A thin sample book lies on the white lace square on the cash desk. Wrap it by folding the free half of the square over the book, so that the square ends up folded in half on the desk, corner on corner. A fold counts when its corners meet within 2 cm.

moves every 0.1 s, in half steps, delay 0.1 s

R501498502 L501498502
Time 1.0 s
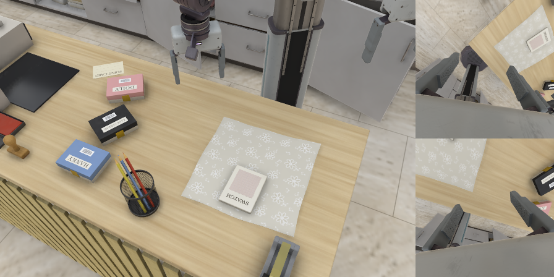C551 R487651416500600500401500484104e458563466 L590619392500600500401500484104e623534454

R501498504
R499502506498498500500
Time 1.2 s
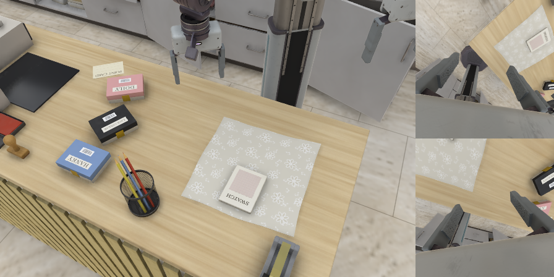C551 R487651416500600500401500484104e458563466 L590619392500600500401500484104e623534454

R491510510498492500500
R486518517496488499500e483522519
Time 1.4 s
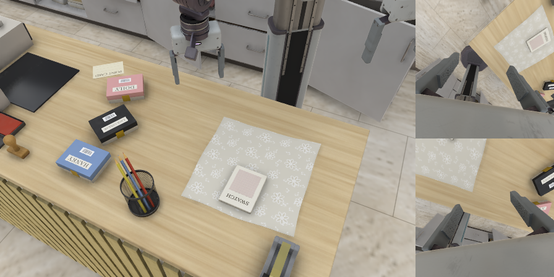C551 R486651417500600499402500483104e457563467 L590619392500600500401500484104e623534453

R482528522495482497500e477534527
R486538525495476497500e472544530
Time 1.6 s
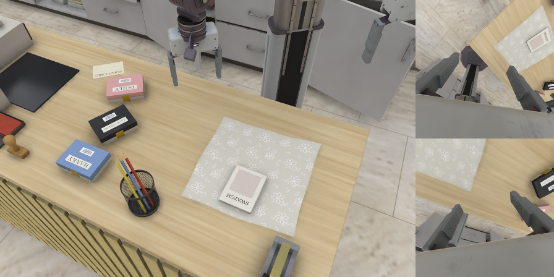C551 R485654418501600498402500478104e456565469 L590619392500600500401500484104e623534453

R493548527493470496500e473558526
R504556526493462496500
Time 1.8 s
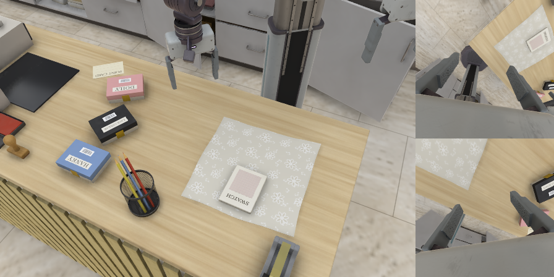C551 R483658420503600496405502469104e453570472 L590619392500600500401500484104e623534453

R519562523491456494500e475580519 L503500503
R535566519491450494500e480588507
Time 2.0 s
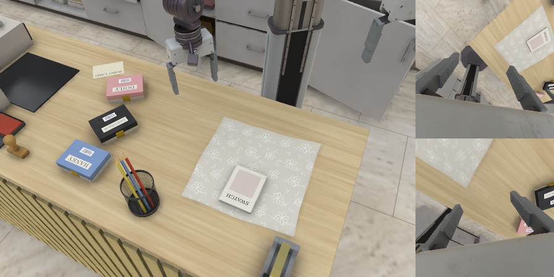C551 R484664423505600494410502456104e450576475 L590619392500600500401500484104e623534453

R551566512489444493500e486594497
R562562507487440495500e491594487
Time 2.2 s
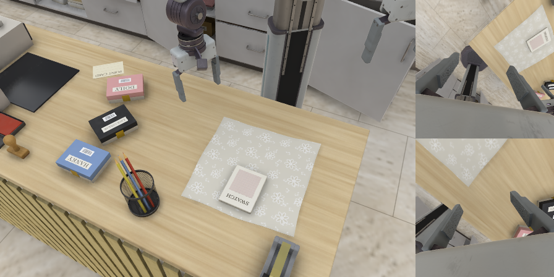C551 R487671424509599492419503441104e448584476 L590619392500600500401500484104e623534453

R574554499484436496500
R580546494484436498500
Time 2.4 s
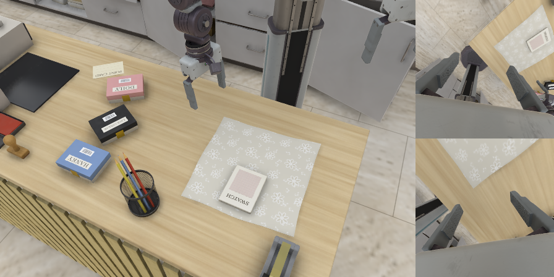C551 R493677424513599490433501426104e447593476 L590619392500600500401500484104e623534453

R580536493484440498500e512568460
R575526489484444500500e514548460
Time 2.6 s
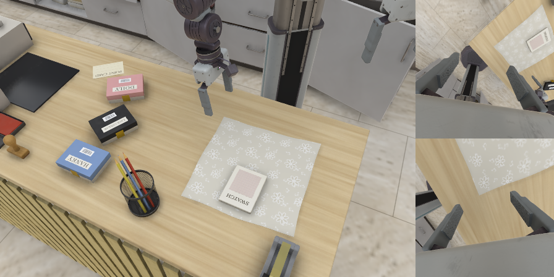C551 R501682423516598488451497413104e448602472 L590619392500600500401500484104e623534453

R564516489485450501500e516536461
R553510492487460501500e517532465
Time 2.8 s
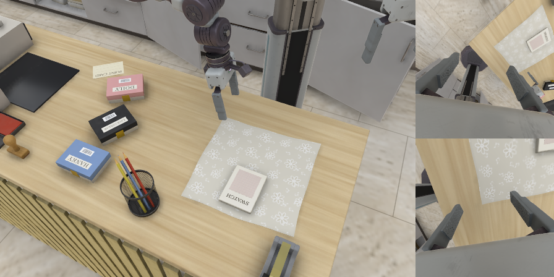C551 R508684422518597485469492405104e449607468 L590619392500600500401500484104e623534453

R538506497491472502500e512524474
R523502499493482502500e508514483
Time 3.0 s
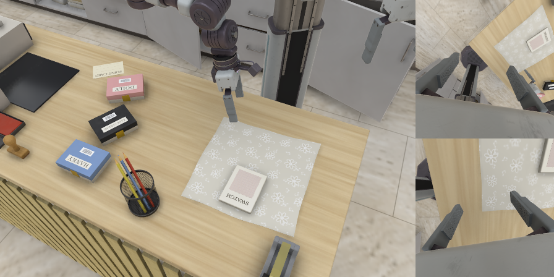C551 R512685421520597485479489403104e450610465 L590619392500600500401500484104e623534453

R512500501e502504492
hold
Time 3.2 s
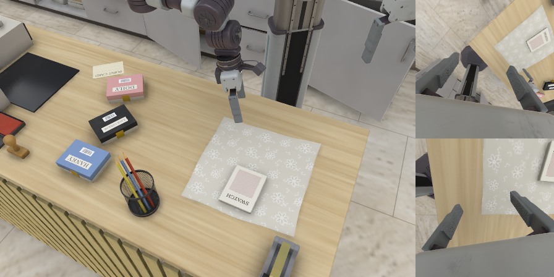C551 R515686421520597483486486402104e451612463 L590619392500600500401500484104e623534453

hold
hold
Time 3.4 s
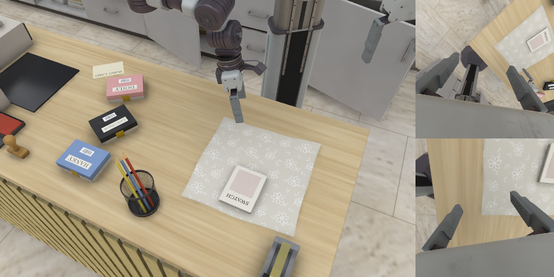C551 R515686421520597483487486402104e452612462 L590619392500600500401500484104e623534453

hold
hold
R503496505500500500500
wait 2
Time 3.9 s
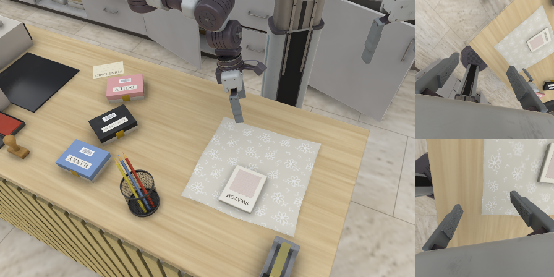C551 R515685421520597483486486402104e452611463 L590619392500600500401500484104e623534453

hold
R497506503501494502460
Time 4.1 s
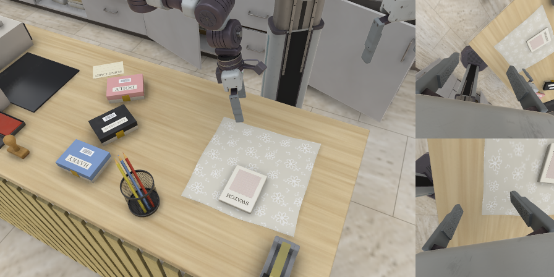C551 R515685421520597483487486402104e451611463 L590619392500600500401500484104e623534453

R493514504501488506460
R488520507502480511460e505504489
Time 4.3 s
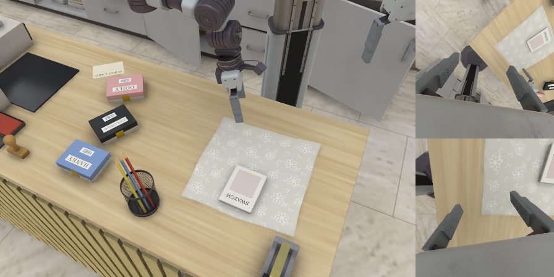C551 R515686421520597484489486402102e452612463 L590619392500600500401500484104e623534453

R483522510503476515460e509506481
R477522509505472515460e509504481
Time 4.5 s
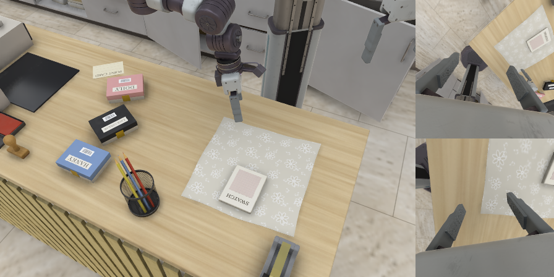C551 R513688422517598486497487401086e452612462 L590619392500600500401500484104e623534453

R474524512505468515461e510506484
R474522512505468515500e508502485
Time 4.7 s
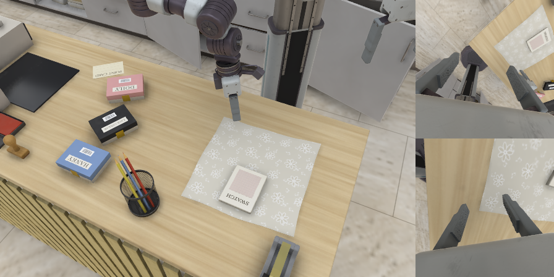C551 R511691422513599489507488401068e453613460 L590619392500600500401500484104e623534453

R474522514506468516500e509500481
R474520512506470516500e509498480
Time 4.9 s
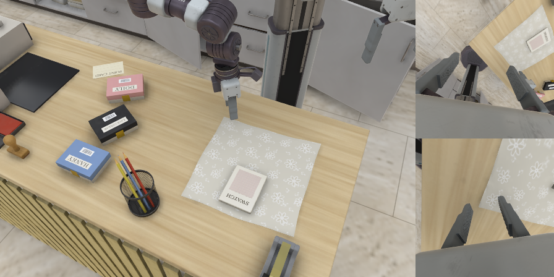C551 R508693423509599492519491402050e453613459 L590619392500600500401500484104e623534453

R477520511505472514500e508498483
R486528507504482509500e505504489
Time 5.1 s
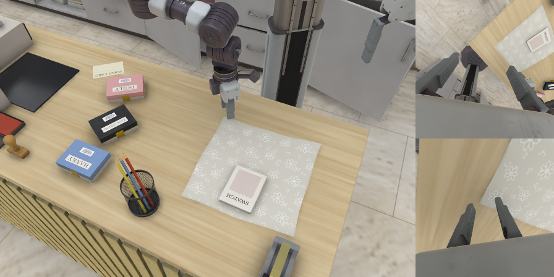C551 R505696424504600495529494405042e454612457 L590619392500600500401500484104e623534453

R492536506503490505500e506510491
R497534505e506508493
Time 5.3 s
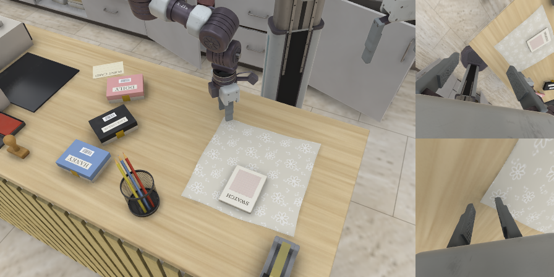C551 R504699425502600497535496406042e455612456 L590619392500600500401500484104e623534453

R499526504500498502500e503504495
R501512502
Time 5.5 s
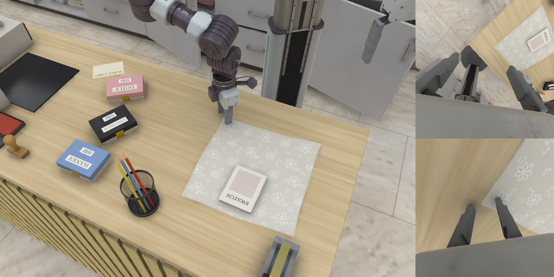C551 R504702425501600497536497407042e455613455 L590619392500600500401500484104e623534453

hold
R501498502
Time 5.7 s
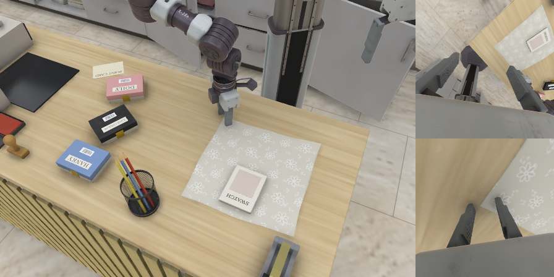C551 R504704425501600497536497407042e455614455 L590619392500600500401500484104e623534453

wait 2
R501500502
R501506502
R501510502
R501498502
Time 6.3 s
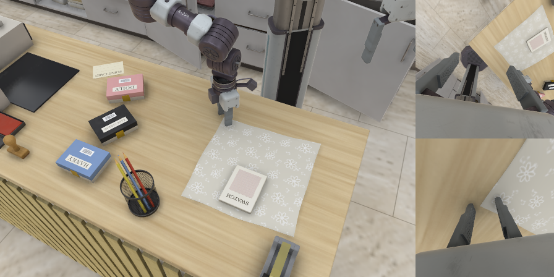C551 R504704425501600497536497407042e455614455 L590619392500600500401500484104e623534453

hold
hold
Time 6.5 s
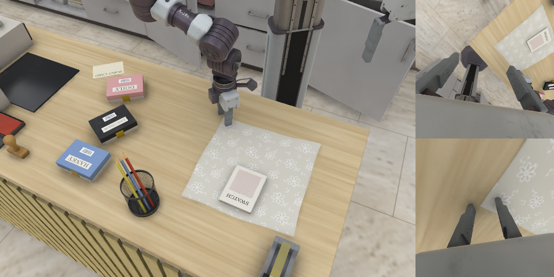C551 R504704425501600497536497407042e455614455 L590619393500600500401500484104e623534453

hold
hold
